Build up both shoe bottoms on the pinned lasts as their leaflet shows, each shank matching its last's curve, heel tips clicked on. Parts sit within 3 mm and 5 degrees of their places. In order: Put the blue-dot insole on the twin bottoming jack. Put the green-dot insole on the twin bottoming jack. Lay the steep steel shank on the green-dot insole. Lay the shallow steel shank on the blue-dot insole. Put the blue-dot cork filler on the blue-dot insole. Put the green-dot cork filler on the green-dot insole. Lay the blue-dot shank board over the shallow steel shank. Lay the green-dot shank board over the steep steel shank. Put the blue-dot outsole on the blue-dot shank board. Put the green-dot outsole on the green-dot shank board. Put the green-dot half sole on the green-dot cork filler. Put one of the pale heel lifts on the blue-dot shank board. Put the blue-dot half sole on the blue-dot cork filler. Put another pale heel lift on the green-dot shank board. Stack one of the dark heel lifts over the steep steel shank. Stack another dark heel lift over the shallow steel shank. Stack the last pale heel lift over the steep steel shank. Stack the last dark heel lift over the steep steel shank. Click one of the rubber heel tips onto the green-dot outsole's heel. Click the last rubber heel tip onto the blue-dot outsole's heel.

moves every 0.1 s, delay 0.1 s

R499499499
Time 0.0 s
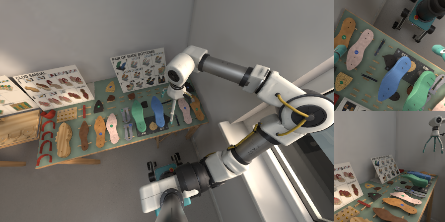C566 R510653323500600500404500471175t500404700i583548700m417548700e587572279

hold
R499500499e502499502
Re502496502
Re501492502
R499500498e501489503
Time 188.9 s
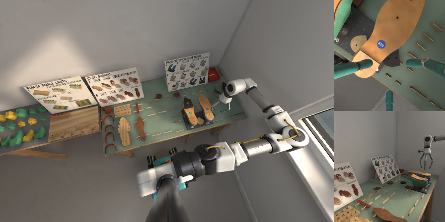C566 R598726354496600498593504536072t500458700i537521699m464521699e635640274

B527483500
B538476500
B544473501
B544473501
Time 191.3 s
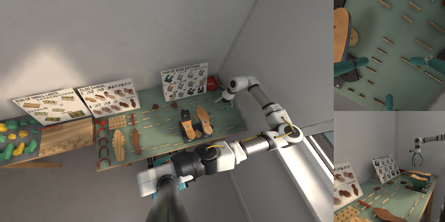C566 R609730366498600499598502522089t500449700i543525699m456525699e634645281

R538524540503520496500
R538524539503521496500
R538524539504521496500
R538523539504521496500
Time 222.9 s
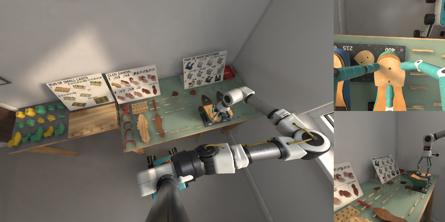C566 R594727338500600500403500523046t500473699i526515700m474515700e633623265

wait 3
R499499500
hold
R499499500
hold
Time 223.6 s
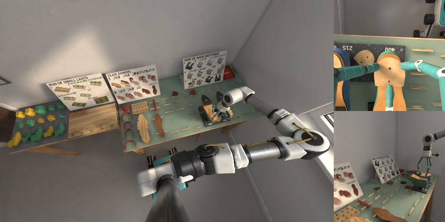C566 R594728339500600500403500523046t500473699i526515700m474515700e633623265

hold
R499503499501501500500
R499508499
R499512498501501501500
R499514498
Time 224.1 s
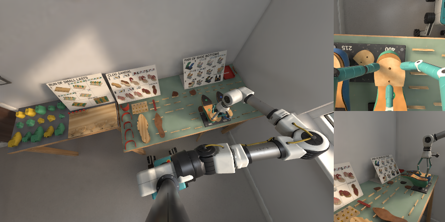C566 R594730339500600500403500524046t500473699i526515700m474515700e634623266

R499516498
R499516499
R498511499
R499505499
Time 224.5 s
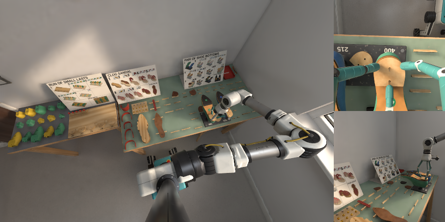C566 R593736339499600500403499524046t500473699i526515700m474515700e634625268

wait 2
Rt500506499
Rt500503499i494497498m505496498
Rt500497500i500500499m500500499
Rt500492500i504502500m496502500
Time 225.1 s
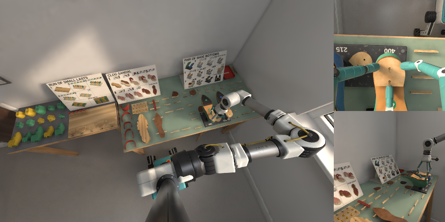C566 R594736339499600501403499524046t500472699i526515699m474515699e634625268

Rt500492500i505503500m495503500
hold
R499498499t500499500
R499491499
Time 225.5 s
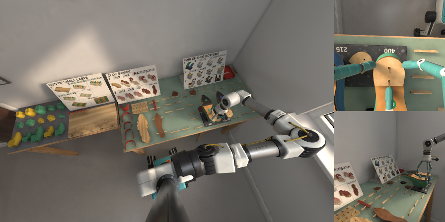C566 R594736339499600501403499524059t500464699i531518699m469518699e634625268

R499483499
R499478499
R498478498
R498485499
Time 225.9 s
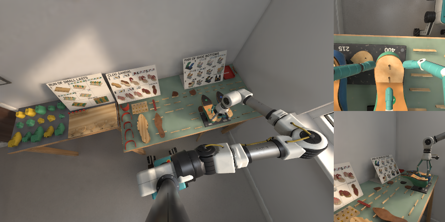C566 R594731339499600501403499524059t500464699i531518699m469518699e633623266

R499492499
hold
hold
hold
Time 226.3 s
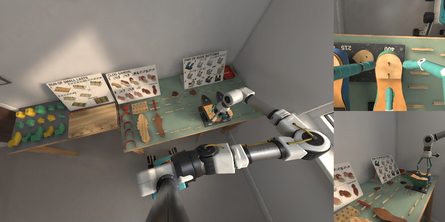C566 R593728339499600501403499524059t500464699i531518699m469518699e633622265

hold
R498499500500499500500
R495499503500496500500e503511503
R490499508500492501500e504519508
R484498513500486502500e505529513
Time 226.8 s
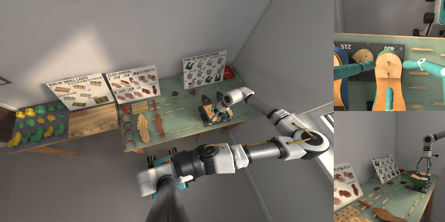C566 R592728340499600501402498520059t500464699i531518699m469518699e634625266

R478497519500481502500e505534519
R473493524500476502500e503542527
R468490529500472502500e498544537
R463485532500469502500e494544543
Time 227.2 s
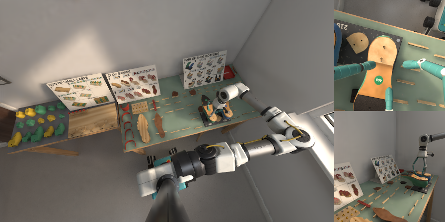C566 R584727348495600499400495493059t500464699i531518699m469518699e635639275

R460480533501467501500
R457474533501467500500
R457469532502467499500e479532552
R458466529502468498500e476523550
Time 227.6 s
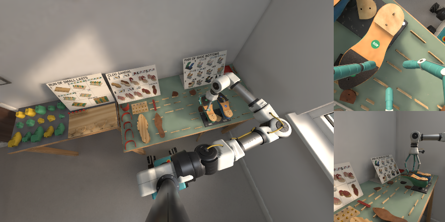C566 R569719360495600498411494455059t500464699i531518699m469518699e630653293

R462464525502470497500e474513547
R466466520502474497500
R471469515502479497500
R478475511502484498500
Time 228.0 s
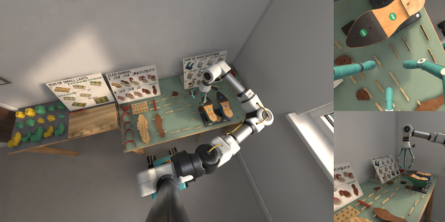C566 R558707368498600499431498428059t500464699i531518699m469518699e621657309

R486482506501490498500
hold
R497496499500498499500
hold
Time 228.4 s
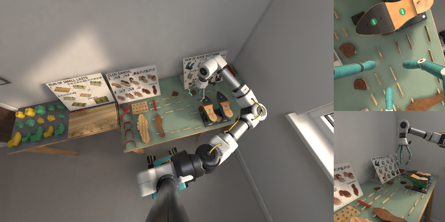C566 R555703370500600500438500422059t500464699i531518699m469518699e617657313

hold
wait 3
R500499498
hold
hold
